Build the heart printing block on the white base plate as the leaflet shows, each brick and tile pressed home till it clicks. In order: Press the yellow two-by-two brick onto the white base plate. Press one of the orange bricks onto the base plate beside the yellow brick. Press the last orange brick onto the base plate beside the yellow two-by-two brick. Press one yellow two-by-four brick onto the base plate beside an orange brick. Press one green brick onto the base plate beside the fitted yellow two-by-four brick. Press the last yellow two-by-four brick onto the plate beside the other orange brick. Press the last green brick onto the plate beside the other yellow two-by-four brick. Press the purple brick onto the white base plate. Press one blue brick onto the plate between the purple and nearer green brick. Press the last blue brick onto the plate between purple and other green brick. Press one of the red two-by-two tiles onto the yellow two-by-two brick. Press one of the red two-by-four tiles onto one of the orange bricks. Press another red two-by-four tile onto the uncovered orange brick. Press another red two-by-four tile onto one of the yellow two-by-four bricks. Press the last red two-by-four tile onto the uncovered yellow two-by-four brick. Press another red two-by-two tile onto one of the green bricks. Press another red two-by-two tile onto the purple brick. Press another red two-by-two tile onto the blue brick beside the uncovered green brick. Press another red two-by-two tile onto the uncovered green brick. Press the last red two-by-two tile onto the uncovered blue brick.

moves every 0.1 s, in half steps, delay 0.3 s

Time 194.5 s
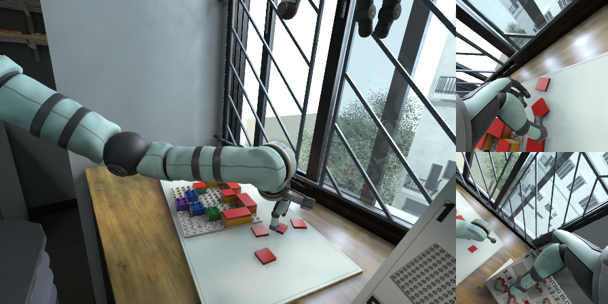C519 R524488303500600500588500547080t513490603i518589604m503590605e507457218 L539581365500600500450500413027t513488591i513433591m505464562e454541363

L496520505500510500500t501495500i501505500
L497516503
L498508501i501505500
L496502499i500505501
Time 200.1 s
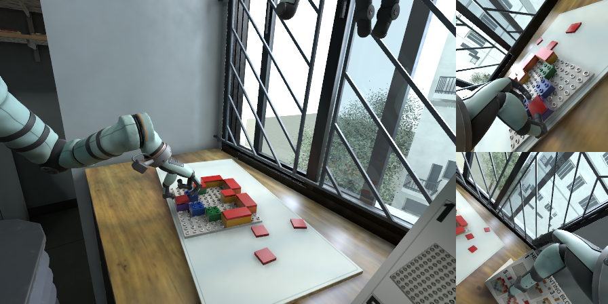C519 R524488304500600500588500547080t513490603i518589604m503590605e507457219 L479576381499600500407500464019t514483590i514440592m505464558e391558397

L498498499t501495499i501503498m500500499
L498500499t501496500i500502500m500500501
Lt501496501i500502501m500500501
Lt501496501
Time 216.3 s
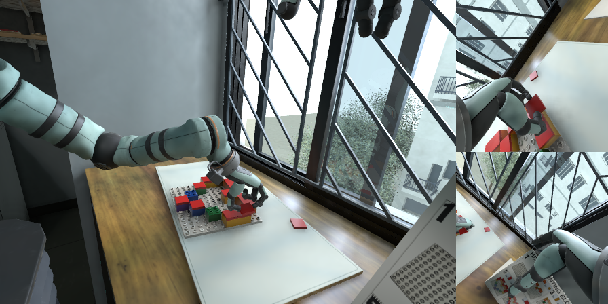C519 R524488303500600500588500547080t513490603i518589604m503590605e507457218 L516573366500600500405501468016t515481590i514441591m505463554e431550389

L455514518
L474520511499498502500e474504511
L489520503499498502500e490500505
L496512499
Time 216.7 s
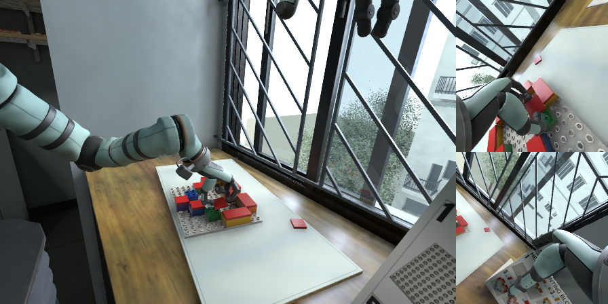C519 R524488303500600500588500547080t513490603i518589604m503590605e507457218 L502575372501600501407501463016t515481591i514441591m505463554e417554394

hold
hold
hold
hold
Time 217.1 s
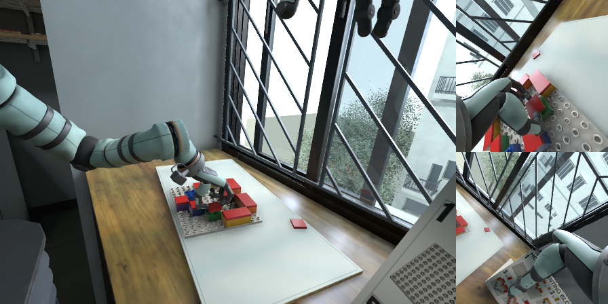C519 R524488303500600500588500547080t513490603i518589604m503590605e507457219 L500578373500600500407500462016t514481590i514441591m505463554e413555396

L499500498500504500500
L499498496500506500500
L495498494
L493500496
L494504498
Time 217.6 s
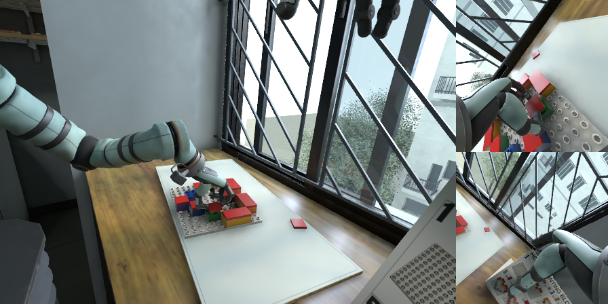C519 R524488303500600500588500547080t513490603i518589604m503590605e507457219 L500578372500600500407500464016t514481590i514441591m505463554e413555396

L498504499t499498500
Lt500499500i500502500
L498498499t500501500i500499500
L500496500t500502500
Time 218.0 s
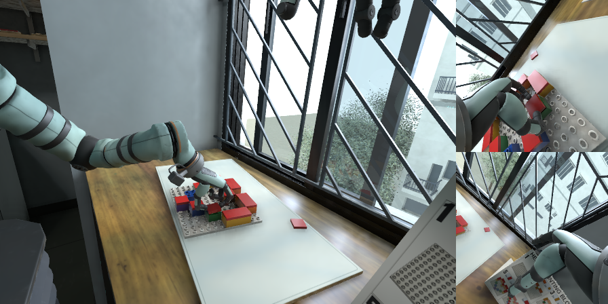C519 R524488303500600500588500547080t513490603i518589604m503590605e507457219 L499579372500600500406500465016t515481590i514441591m505463554e413555396

L502494501t500503500i500498500
L500488500t500503500i500497500
L498482499t500497500i500503500m500501509
L496484499t500495500i500505500
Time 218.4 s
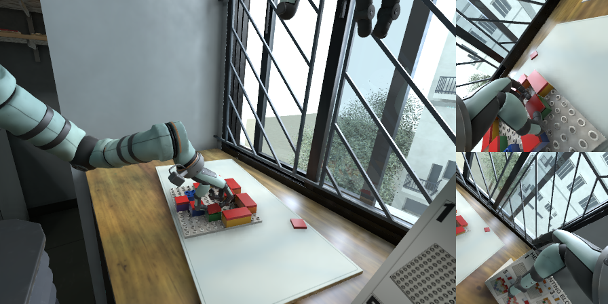C519 R524488303500600500588500547080t513490603i518589604m503590605e507457219 L499579372500600500406500465018t514481590i514440591m505463554e413555396

L494488498
L494494498t500497500i501505500
hold
Lt500498500i500503500
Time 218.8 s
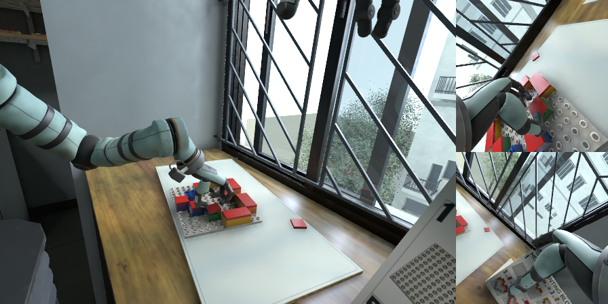C519 R524488303500600500588500547080t513490603i518589604m503590605e507457219 L499576372500600500406500465014t514480590i514442591m505464562e413555396

L498498499t500498500
L498500499t500497500
Lt500501500i500502500m500500499
L498500499t500498499i501504498m500500498
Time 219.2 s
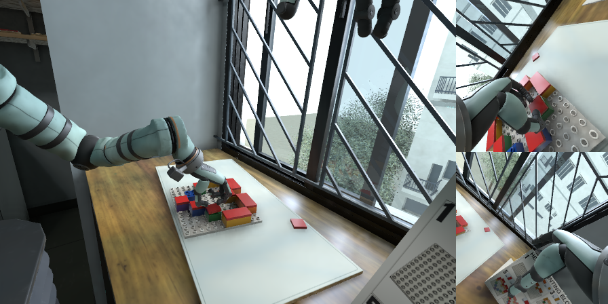C519 R524488303500600500588500547080t513490603i518589604m503590605e507457219 L499576372500600500406500465009t514477590i515446591m505464563e413555396

L498502499t500501500i500501500m500499500
L498506499t500498499i500502499m500500499
L498512499t500499501i499498501m500500501
L498516501i500498501
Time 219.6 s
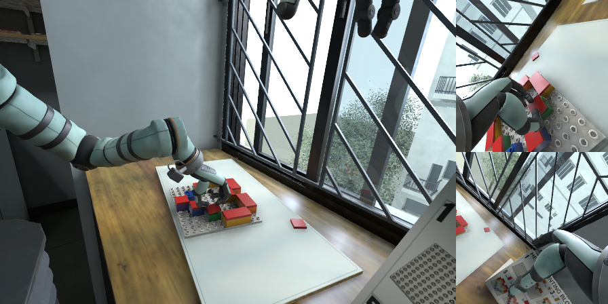C519 R524488303500600500588500547080t513490603i518589604m503590605e507457219 L499577372500600500406500465007t514475590i515448591m505464561e413555396

L498520501
L498518501
Li499497502
Lt500502501
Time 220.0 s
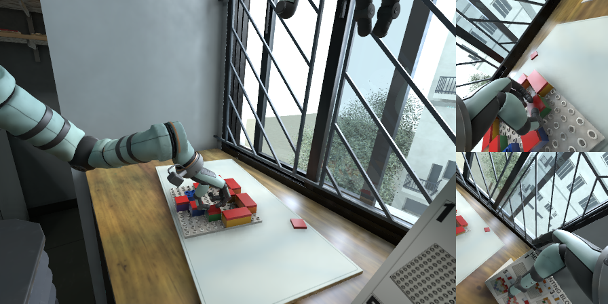C519 R524487303500600500588500547080t513490603i518589604m503590605e507457219 L499579372500600500406501465006t515474589i515448590m505464562e412555396

Lt500499501i499500502m500500499
Lt500497500i500502501m500500497
hold
L498514499m500500497
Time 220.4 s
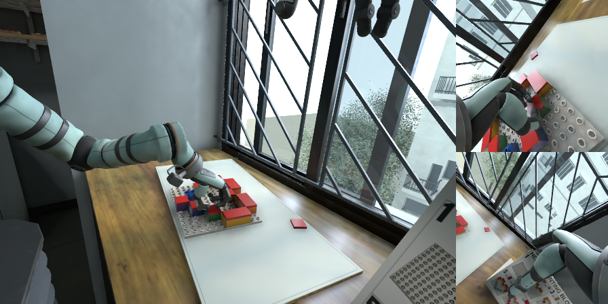C519 R524488303500600500588500547080t513490603i518589604m503590605e508457219 L499579372501600500406501465006t514474589i515448589m505464562e412555396

L496502499m500500497
L498488499499502502500
L515480498500504500500t501499501i500501501m500500497
L538474497500508500500t501500501m500500498
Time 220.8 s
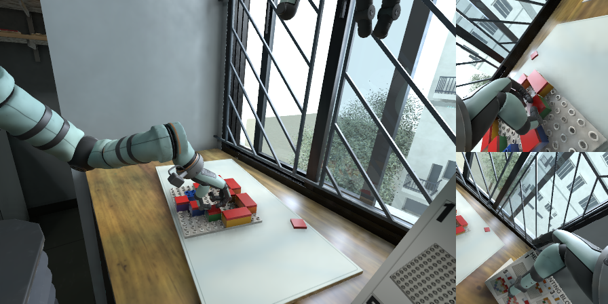C519 R524488303500600500588500547080t513490603i518589604m503590605e508457219 L499579372500600500406501465002t514471588i515450589m505464559e412555396

L564480496500512500500t500504502i499496501m500500501
L585490496500514500500t499512502i499489502m500500504
L595496497500514500500t498515501i498485501m500500505
L599496496501516498500i498488500m500500505
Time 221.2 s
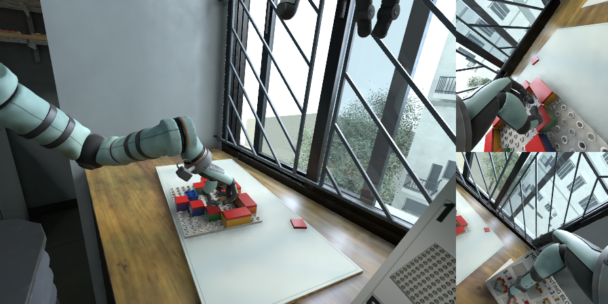C519 R524487303500600500588500547080t513490603i518589604m503590605e507457219 L508575371500600500404500470003t515472590i515449590m505464556e420552395

L599496496501516498500t499507500
L597496497501516498500
L590496497501516496500t500502500i500499500
L582500497499514496500
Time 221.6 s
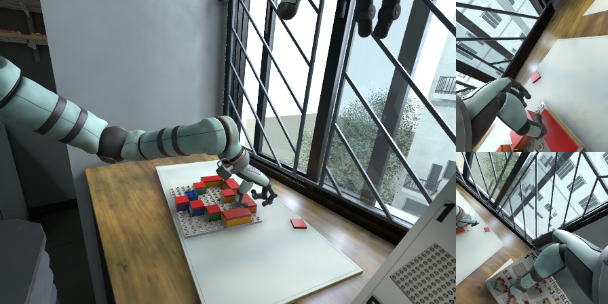C519 R524488303500600500588500547080t513490603i518589604m503590605e507457219 L530575371498600500402498482025t513486591i513434591m505464562e437544389

L565508498499512496500
L546516499501508496500
L523520499501504498500
L504520499501502498500
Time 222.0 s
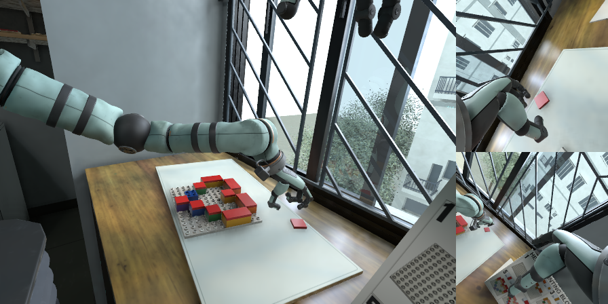C519 R524488303500600500588500547080t513490603i518589604m503590605e507457218 L546576370499600500400499492027t513488591i513433591m505464562e449536382

L496512501
L496504499
hold
hold
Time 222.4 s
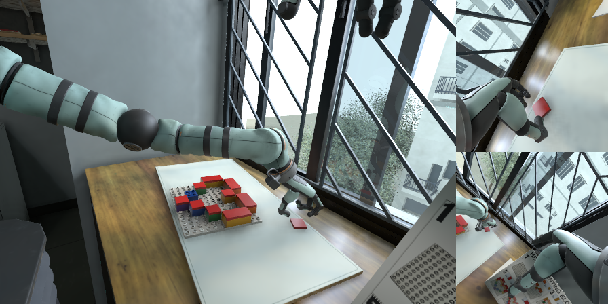C519 R524488303500600500588500547080t513490603i518589604m503590605e507457218 L551581370499600501400500495027t513488591i513433591m505464562e454532376

hold
L500500500500502500500
L504504501500504500500
L502510501
L498514499t500497500i500503500
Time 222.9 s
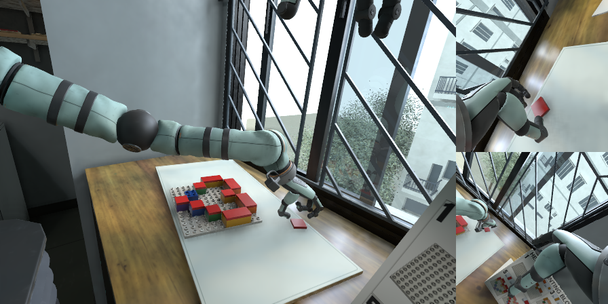C519 R524488303500600500588500547080t513490603i518589604m503590605e507457218 L552582370500600501400500495027t513488591i513433591m505464562e455532375

L496516499t501494500i501505500
L496514499
L496506501t500497500i500505500
Li500505501
